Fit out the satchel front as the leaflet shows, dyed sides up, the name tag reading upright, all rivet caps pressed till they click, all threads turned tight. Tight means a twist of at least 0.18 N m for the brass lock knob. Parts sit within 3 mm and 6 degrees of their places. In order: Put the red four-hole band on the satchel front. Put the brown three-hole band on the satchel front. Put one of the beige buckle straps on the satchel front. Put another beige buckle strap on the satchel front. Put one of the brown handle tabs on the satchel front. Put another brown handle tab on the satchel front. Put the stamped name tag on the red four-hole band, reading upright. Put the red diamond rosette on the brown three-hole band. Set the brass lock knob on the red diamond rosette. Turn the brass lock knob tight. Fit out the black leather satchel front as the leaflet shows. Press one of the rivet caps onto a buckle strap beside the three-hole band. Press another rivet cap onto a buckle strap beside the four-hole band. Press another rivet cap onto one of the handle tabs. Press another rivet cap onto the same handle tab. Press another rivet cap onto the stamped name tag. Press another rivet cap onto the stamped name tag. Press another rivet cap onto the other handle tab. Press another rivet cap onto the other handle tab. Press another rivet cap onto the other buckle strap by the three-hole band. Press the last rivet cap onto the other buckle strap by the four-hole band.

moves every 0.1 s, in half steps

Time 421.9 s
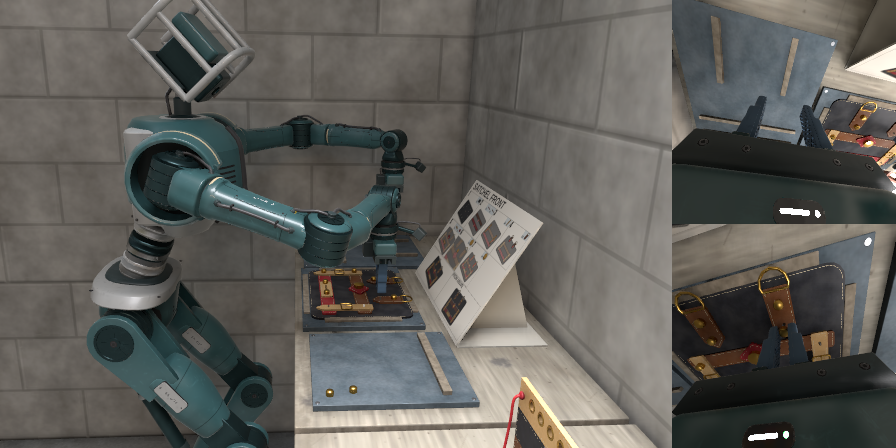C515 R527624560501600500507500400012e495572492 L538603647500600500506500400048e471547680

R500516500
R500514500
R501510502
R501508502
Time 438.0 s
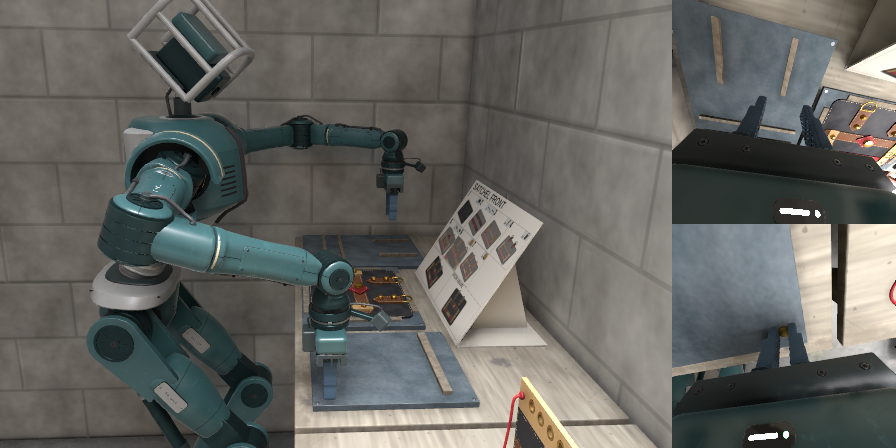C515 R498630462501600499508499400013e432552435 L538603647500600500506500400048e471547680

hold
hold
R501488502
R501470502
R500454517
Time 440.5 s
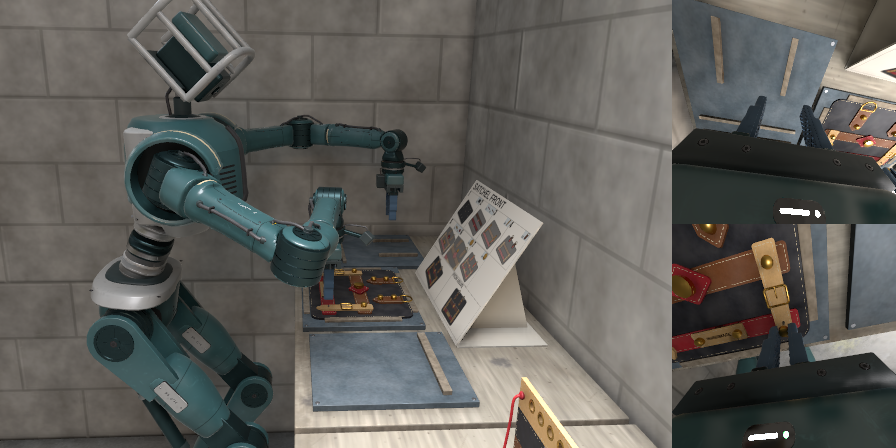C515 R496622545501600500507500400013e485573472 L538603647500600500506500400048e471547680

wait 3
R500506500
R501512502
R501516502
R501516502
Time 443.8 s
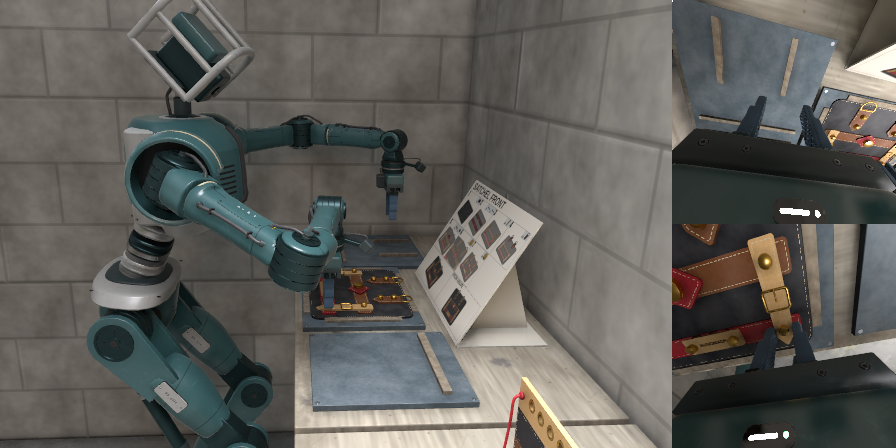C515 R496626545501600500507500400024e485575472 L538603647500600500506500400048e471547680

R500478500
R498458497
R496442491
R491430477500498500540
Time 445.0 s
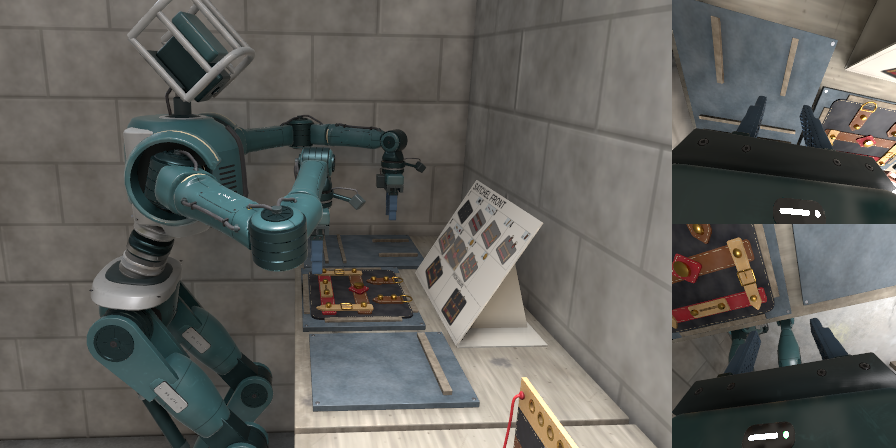C515 R490598530501600499508499400070e478561458 L538603647500600500506500400048e471547680

hold
hold
hold
hold
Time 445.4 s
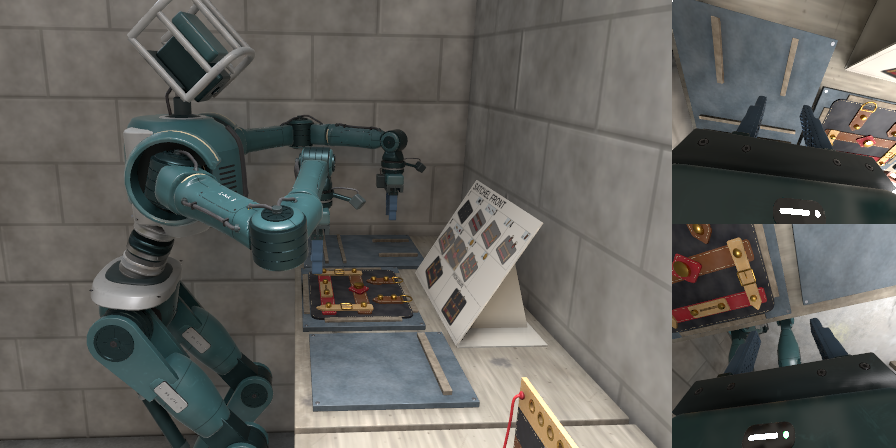C515 R490598530501600499508499400070e478561459 L538603647500600500506500400048e471547680

hold
hold
hold
hold
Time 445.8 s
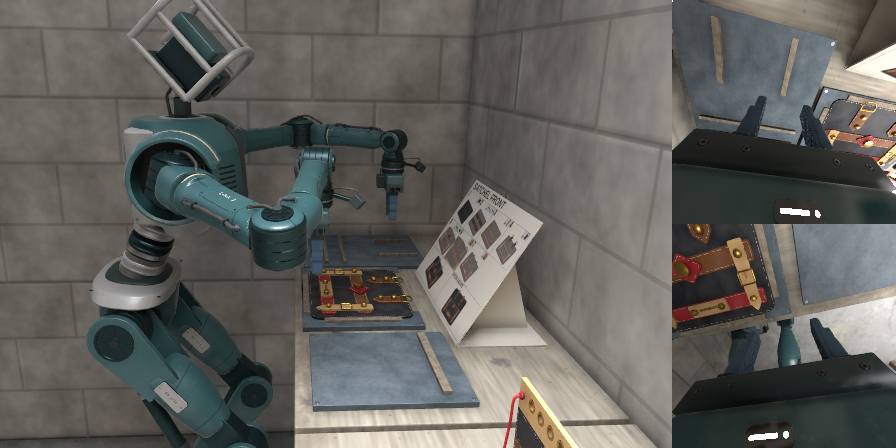C515 R490598530501600499508499400070e478561459 L538603647500600500506500400048e471547680

done
